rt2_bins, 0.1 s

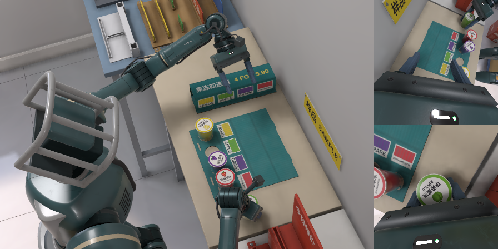R 468 -68 19, 32 25 -92, 60 -80 -1, 58. L 571 274 173, 12 -70 -70, -99 -17 1, 76. Base. Camera 195 -874 1594, 10 60 -80, 95 -29 -10

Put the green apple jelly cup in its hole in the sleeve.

0 128 129 135 128 128 128 126 128 128 128 128 128 128 79 128 128 128
